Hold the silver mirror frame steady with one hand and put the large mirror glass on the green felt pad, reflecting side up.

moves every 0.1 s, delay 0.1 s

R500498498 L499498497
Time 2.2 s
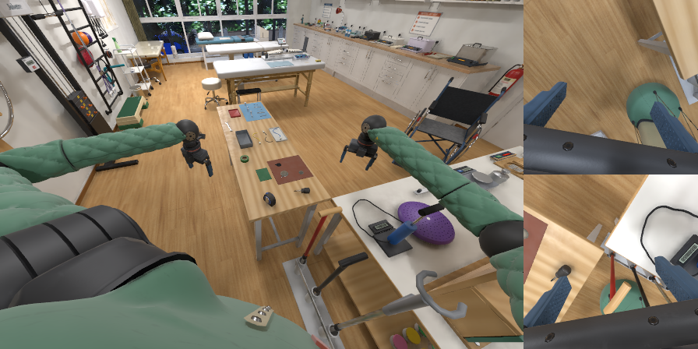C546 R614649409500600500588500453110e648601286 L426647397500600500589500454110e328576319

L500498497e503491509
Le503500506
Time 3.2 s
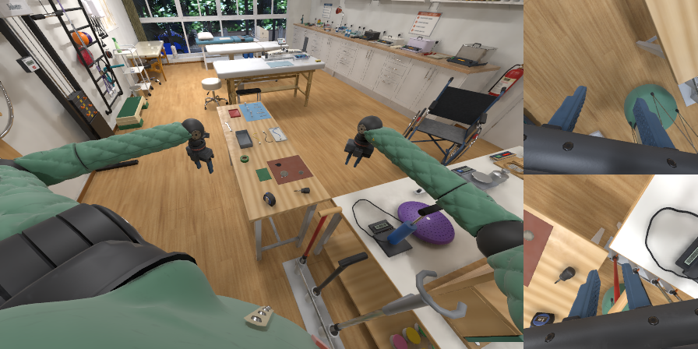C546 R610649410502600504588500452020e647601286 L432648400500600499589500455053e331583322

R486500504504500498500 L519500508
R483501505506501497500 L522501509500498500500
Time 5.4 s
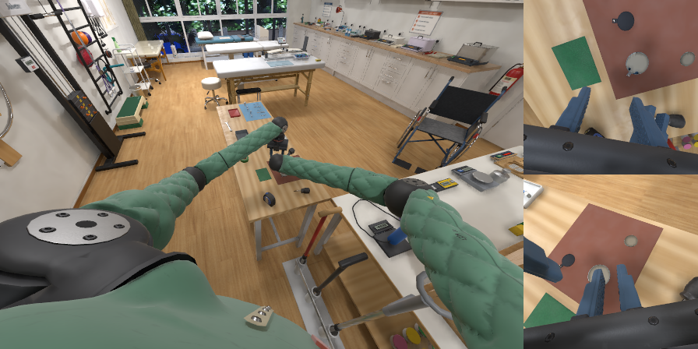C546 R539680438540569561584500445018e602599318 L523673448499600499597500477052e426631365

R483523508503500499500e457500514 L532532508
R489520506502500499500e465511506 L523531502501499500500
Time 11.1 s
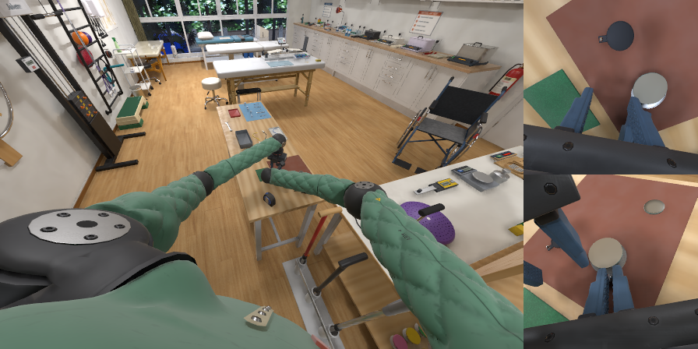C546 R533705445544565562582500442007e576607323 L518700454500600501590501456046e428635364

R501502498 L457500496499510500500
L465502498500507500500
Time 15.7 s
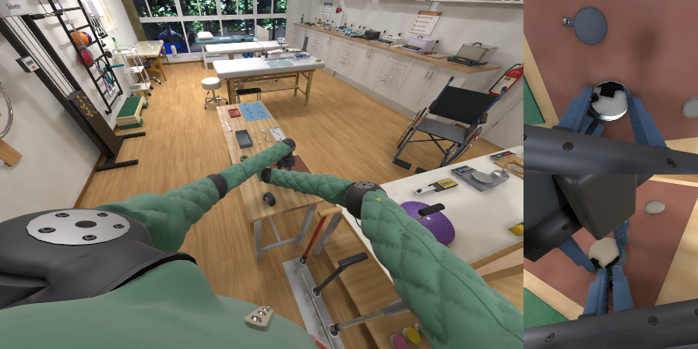C546 R533705445544565562582500443007e576607323 L537707453500600500600500492049e448638362

L500497499
L500494499
L499490502500501500500
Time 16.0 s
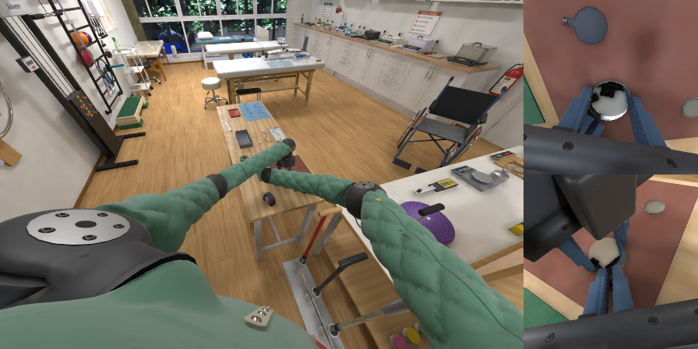C546 R533705445544565562582500443007e576607323 L537706453500600500600500492049e448638362

L496486506500502500500
L487485510500505500500
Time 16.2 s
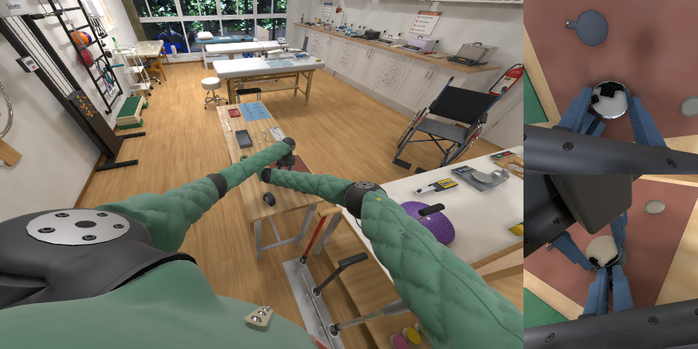C546 R533705445544565562582500443007e576607323 L537705453500600500600500491049e448638363

L475486512500508500500
L461490509500512500500
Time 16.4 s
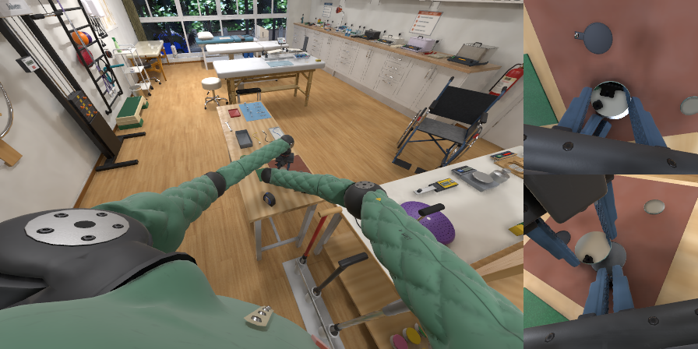C546 R533705445544565562582500442007e576607323 L533702456500600500599500487049e446636364

R500502498 L453493504500515500500
L448496498500517500500
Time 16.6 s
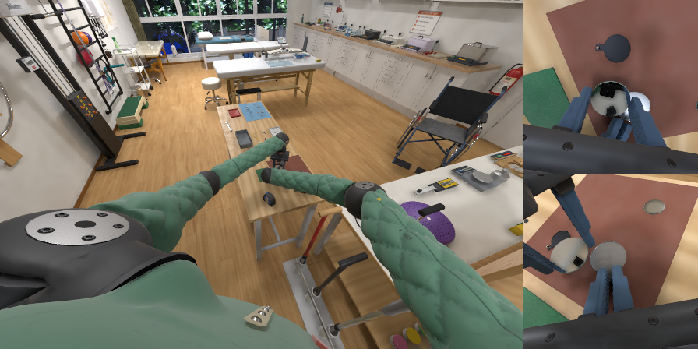C546 R533705445544565562582500442007e576607323 L522700458500600500597500475049e436635364

L450496494500516500500
L457499490500513500500
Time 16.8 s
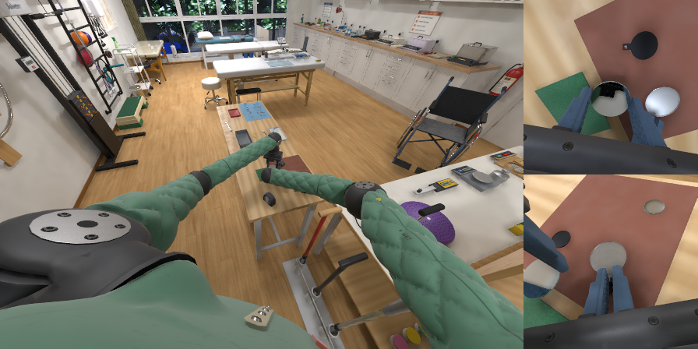C546 R533705445544565562582500442007e576607323 L514700457500600500594500466049e431635364

R501502498 L466500489499510500500
L477503491499507500500
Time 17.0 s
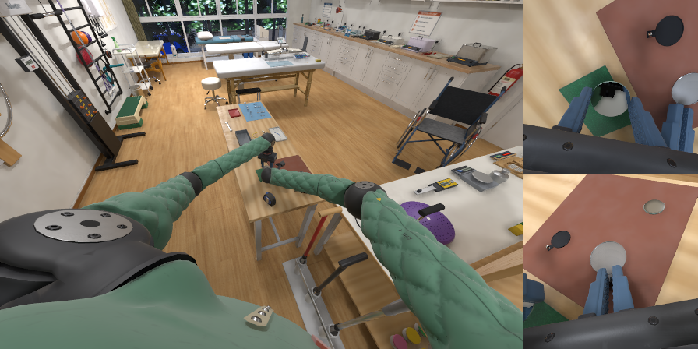C546 R533705445544565562582500442007e577607323 L506700456500600501591500458049e422635362

L486504494500504500500
L495503496
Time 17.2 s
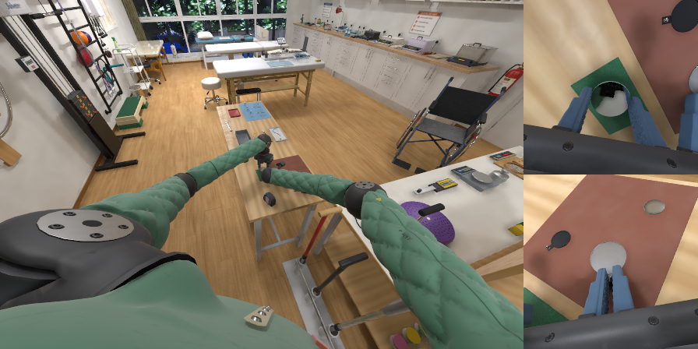C546 R533705445544565562582500443007e577607323 L502702454500600500589500453049e416635360

L499500498
hold
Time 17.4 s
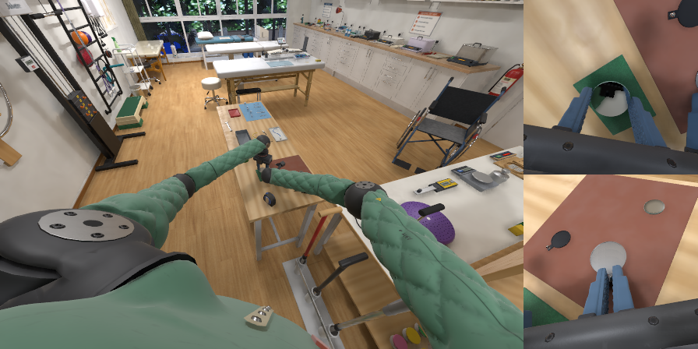C546 R533705445544565562582500442007e577607323 L501702454500600500588500453049e415635360

hold
L500504499
L500510499
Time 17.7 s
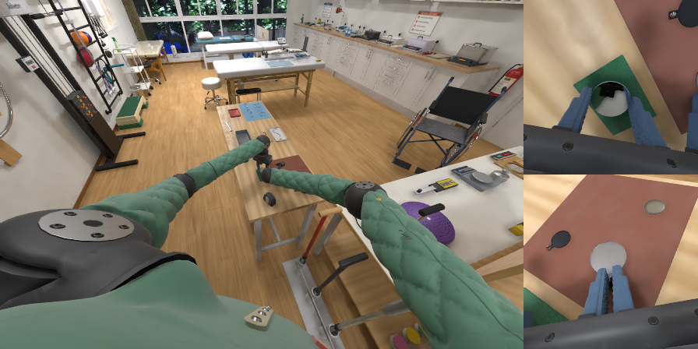C546 R533705445544565562582500442007e577607323 L501702454500600500588500453049e415635360

L500511499
L500508499500500501500
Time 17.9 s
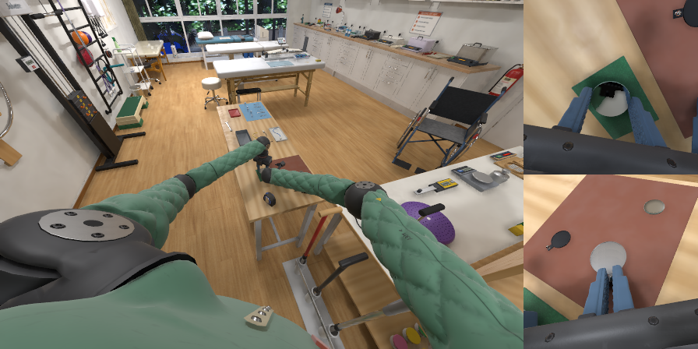C546 R533705445544565562582500442007e577607323 L501705454500600500588500453049e416636360

R500502498 L500504499
L501502499
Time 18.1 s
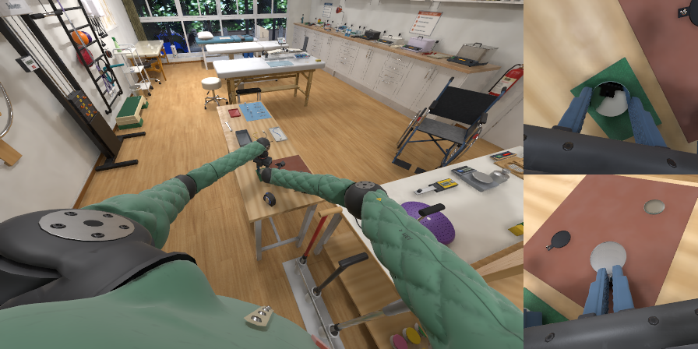C546 R533705445544565562582500442007e577607323 L501707454500600500588500453049e417636360

Le508497504
hold
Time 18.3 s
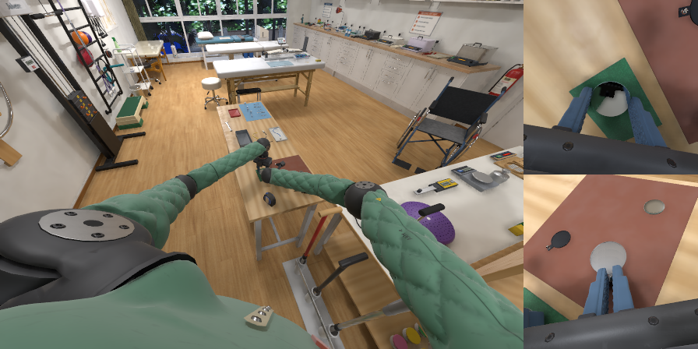C546 R533705445544565562582500442007e577607323 L501707454500600500588500453049e417636360

L500499499500500500500
hold
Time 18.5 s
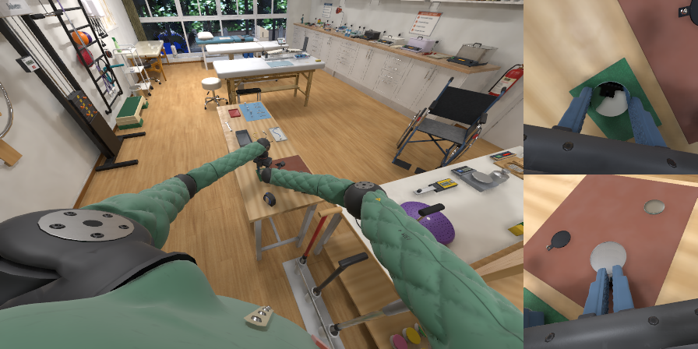C546 R533705446544565562582500442007e576607323 L501707454500600500588500453049e417636360

R501502498 L500499499500500500515
hold
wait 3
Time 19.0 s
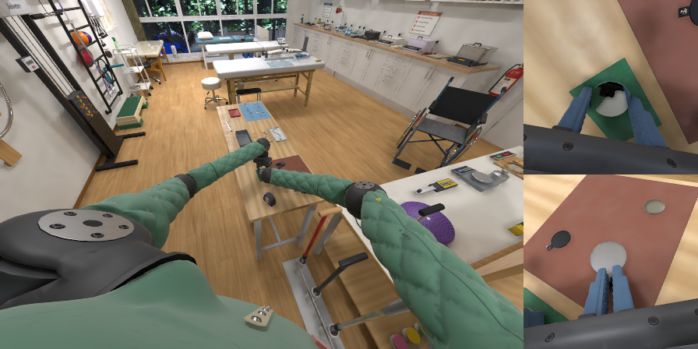C546 R533705445544565562582500442007e577607323 L501707454500600500588500453049e417636360

hold
hold
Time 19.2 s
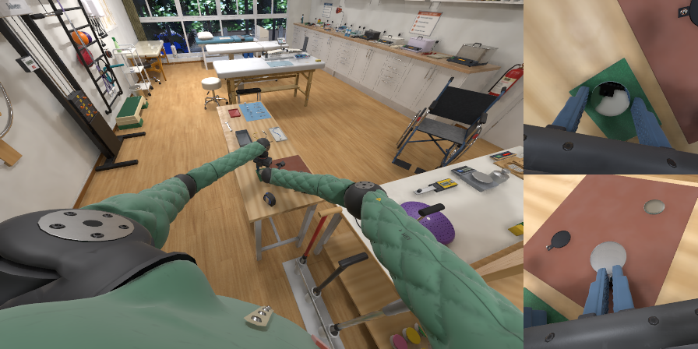C546 R533705445544565562582500443007e577607323 L501707454500600500588500453064e417636360

hold
R501502498499500500513
L501495499
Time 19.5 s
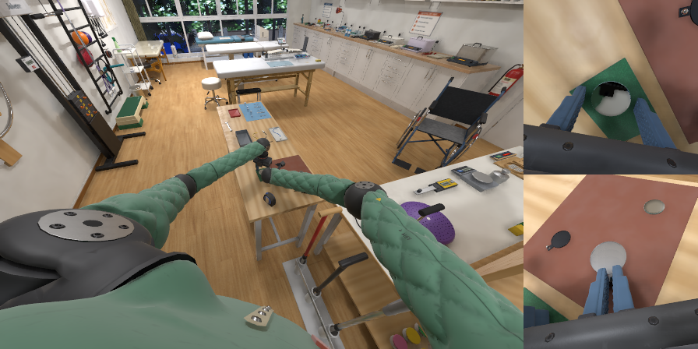C546 R533705445544565562582500442007e577607323 L501707454500600500588500453064e417636360

L500489499
L500480499
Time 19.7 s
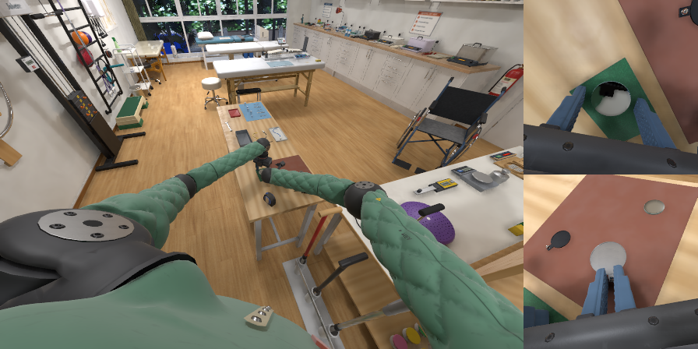C546 R533705445544565562582500442018e577607323 L501707454500600500588500453064e417635360

R499501499 L499472500
R499497499 L499463501
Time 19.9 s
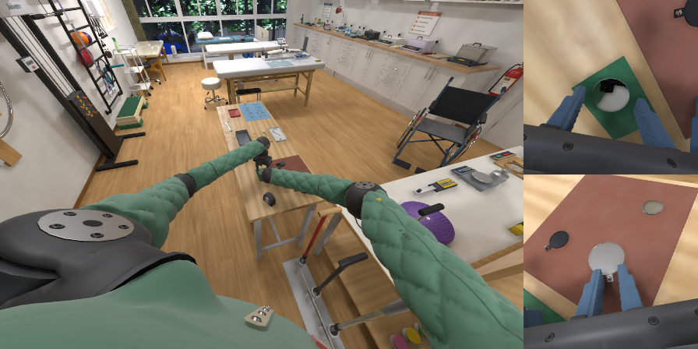C546 R533705445544565562582500442019e577607323 L501702454500600500588500453064e415634361

R498490497 L497456502
R498477495500500501500 L496450502
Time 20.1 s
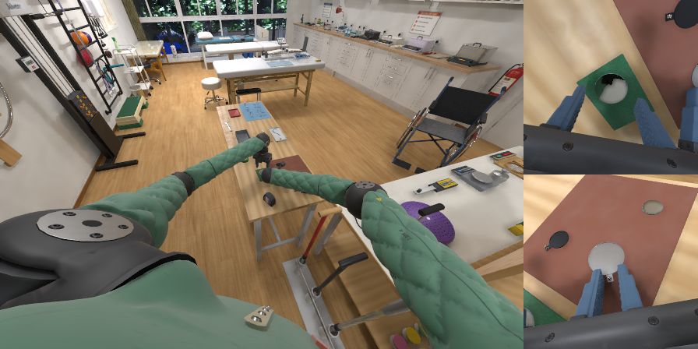C546 R533705445544565562582499442020e577606323 L500695455500600500588500453064e413631362

R499465490 L495448501
R501458486 L495457501
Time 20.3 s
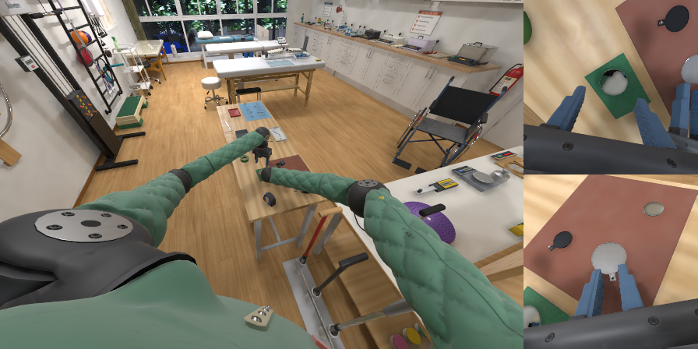C546 R533700443544566562582500442020e583601323 L500685455500600500588500453064e411628363

R499458482 L496470501
R499465483e513488501 L498485500
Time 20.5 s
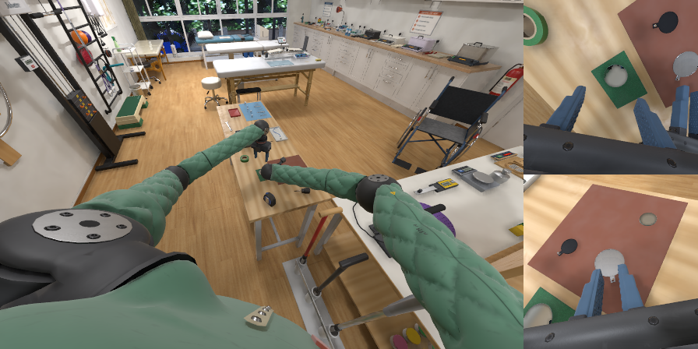C546 R532694441543566562582500443020e585599323 L499678455500600500588500453064e410627363

R498476486
R499489492
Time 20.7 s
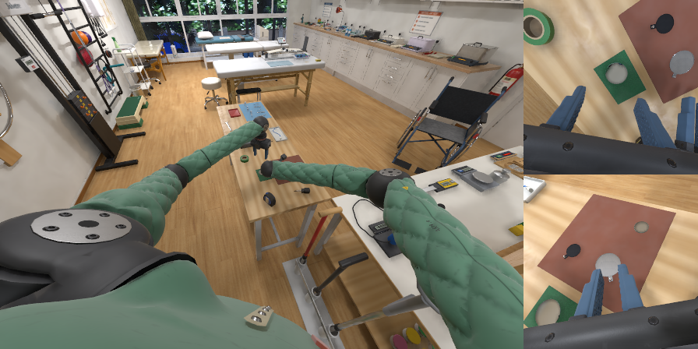C546 R532686438543566562582500443020e591594324 L498675456500600500588500453064e409626365

L500499499
hold
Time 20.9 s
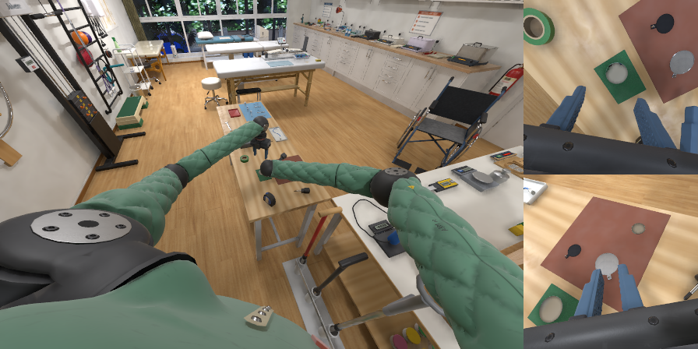C546 R532684436543566562582500442020e592593324 L498675456500600500588500453064e409626364

hold
hold
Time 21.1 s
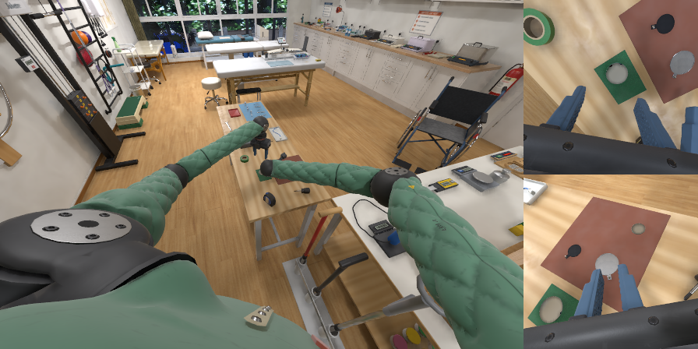C546 R532684436543566562582500442020e592593323 L498675456500600500588500453064e409626364

hold
R501498498
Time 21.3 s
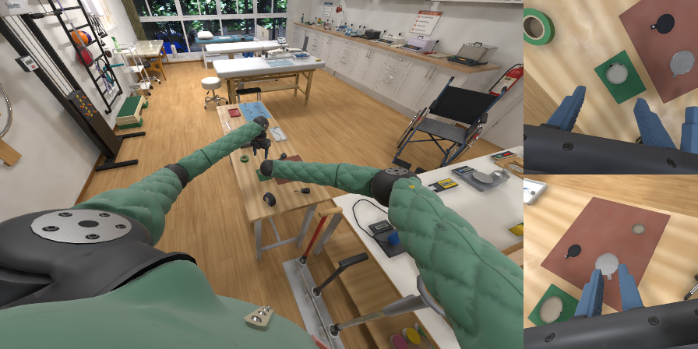C546 R532684436543566562582500442020e592593323 L498675456500600500588500453064e409626364

hold
hold
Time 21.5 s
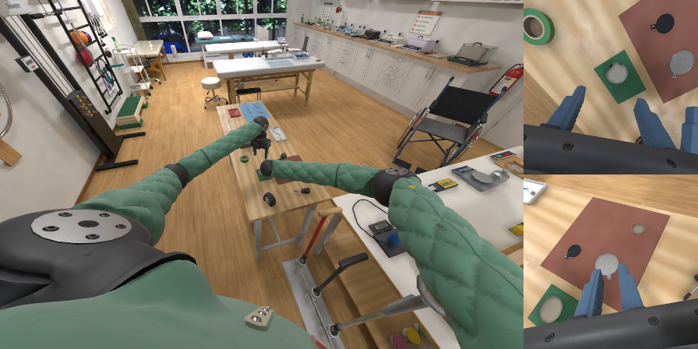C546 R532684436543566562582500442020e592593323 L498675456500600500588500453064e409626364

hold
hold
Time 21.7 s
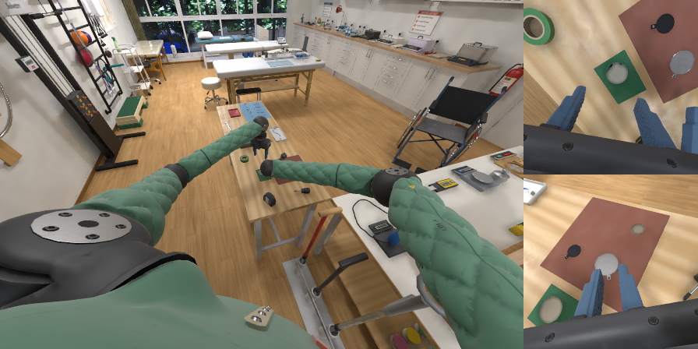C546 R532684436543566562582500442020e592593323 L498675456500600500588500453064e409626364

hold
hold
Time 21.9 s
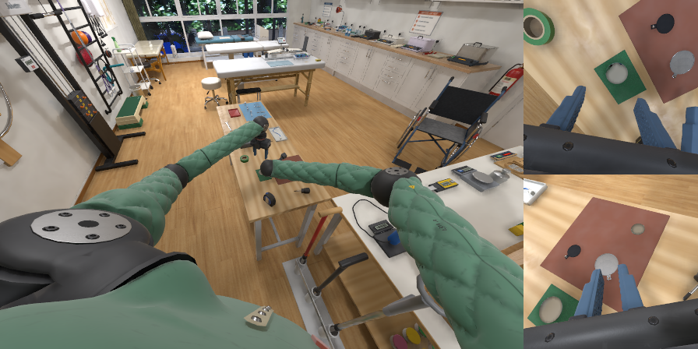C546 R532684436543566562582500442020e592593323 L498675456500600500588500453064e409626364

done
